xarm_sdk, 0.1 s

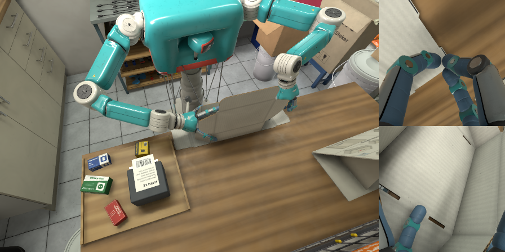R 463 -60 848, 3 90 -44, 100 -4 0, 126, tips 0 -86 116, 92 0 111, 0 79 120, -36 0 123. L 491 283 844, 27 25 -93, -27 95 17, 95, tips 0 10 123, 10 0 123, 0 -98 106, -10 0 123. Base. Camera 840 -234 1488, -51 12 -85, 29 96 -4
right.set_servo_cartesian([463.5, -60.1, 848.5, -179.8, -63.8, 87.7])
right.set_gripper_position(850)
right.move_thumb(0.0, -85.6, 116.1)
right.move_index(92.4, 0.0, 111.4)
right.move_middle(0.0, 79.1, 119.8)
right.move_ring(-35.6, 0.0, 122.8)
left.set_servo_cartesian([491.2, 283.4, 844.0, 169.5, 19.0, -167.5])
left.set_gripper_position(639)
left.move_thumb(0.0, 9.9, 123.1)
left.move_index(10.4, 0.0, 123.5)
left.move_middle(0.0, -98.3, 106.3)
left.move_ring(-10.1, 0.0, 123.2)
base.move(0.0, 0.0, 0.0)

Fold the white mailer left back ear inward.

right.set_servo_cartesian([464.0, -59.8, 842.7, -179.6, -63.8, 87.3])
right.move_thumb(0.0, -81.9, 118.4)
right.move_index(92.7, 0.0, 111.2)
right.move_middle(0.0, 75.5, 121.6)
right.move_ring(-48.6, 0.0, 123.8)
left.set_servo_cartesian([472.4, 257.3, 843.6, 169.5, 18.8, -167.5])
left.set_gripper_position(623)
left.move_thumb(0.0, 9.8, 122.7)
left.move_index(10.3, 0.0, 123.5)
left.move_middle(0.0, -95.3, 108.3)
left.move_ring(-10.4, 0.0, 123.0)
base.move(-0.1, 0.0, 0.0)
